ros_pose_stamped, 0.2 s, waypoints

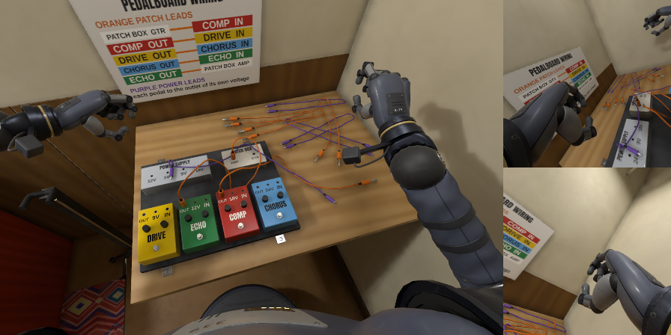R 521 -286 298, 87 0 -50, 50 -1 87, 10, tips 17 29 106, 18 65 108, 7 43 74, -10 41 66, -21 39 59. L 531 231 235, 24 -50 -83, -67 53 -52, 10, tips 18 -29 107, 18 -65 107, 6 -44 74, -10 -40 66, -21 -39 60. Base. Head -6 55. Camera 122 -7 605, 57 -6 -82, -11 -99 0
right_pose: {position: {x: 0.5208, y: -0.2859, z: 0.2982}, orientation: {x: 0.614, y: 0.610, z: 0.356, w: 0.352}}
right_gripper: {position: 0.0098}
right_thumb: {thumb_x: 0.0171, thumb_y: 0.0292, thumb_z: 0.1065}
right_index: {index_x: 0.0176, index_y: 0.0649, index_z: 0.1077}
right_middle: {middle_x: 0.0066, middle_y: 0.0431, middle_z: 0.0745}
right_ring: {ring_x: -0.0100, ring_y: 0.0405, ring_z: 0.0660}
right_little: {little_x: -0.0215, little_y: 0.0391, little_z: 0.0595}
left_pose: {position: {x: 0.5313, y: 0.2312, z: 0.2350}, orientation: {x: -0.387, y: 0.875, z: -0.290, w: 0.012}}
left_gripper: {position: 0.0104}
left_thumb: {thumb_x: 0.0176, thumb_y: -0.0288, thumb_z: 0.1065}
left_index: {index_x: 0.0178, index_y: -0.0649, index_z: 0.1073}
left_middle: {middle_x: 0.0062, middle_y: -0.0436, middle_z: 0.0743}
left_ring: {ring_x: -0.0100, ring_y: -0.0401, ring_z: 0.0663}
left_little: {little_x: -0.0212, little_y: -0.0392, little_z: 0.0598}
base: {forward: 0.0000, left: 0.0000, turn_left: 0.000}
head: {pan: -0.108, tilt: 0.964}

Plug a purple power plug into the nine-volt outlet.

right_pose: {position: {x: 0.5209, y: -0.2861, z: 0.2980}, orientation: {x: 0.614, y: 0.610, z: 0.357, w: 0.352}}
right_thumb: {thumb_x: 0.0171, thumb_y: 0.0291, thumb_z: 0.1065}
right_index: {index_x: 0.0169, index_y: 0.0645, index_z: 0.1078}
right_middle: {middle_x: 0.0066, middle_y: 0.0432, middle_z: 0.0746}
right_ring: {ring_x: -0.0101, ring_y: 0.0410, ring_z: 0.0660}
right_little: {little_x: -0.0210, little_y: 0.0383, little_z: 0.0595}
left_pose: {position: {x: 0.5318, y: 0.2230, z: 0.2257}, orientation: {x: -0.335, y: 0.904, z: -0.262, w: -0.036}}
left_gripper: {position: 0.0108}
left_thumb: {thumb_x: 0.0176, thumb_y: -0.0285, thumb_z: 0.1067}
left_index: {index_x: 0.0176, index_y: -0.0646, index_z: 0.1075}
left_middle: {middle_x: 0.0062, middle_y: -0.0436, middle_z: 0.0745}
left_ring: {ring_x: -0.0106, ring_y: -0.0400, ring_z: 0.0661}
left_little: {little_x: -0.0208, little_y: -0.0392, little_z: 0.0600}
head: {pan: -0.109, tilt: 0.964}
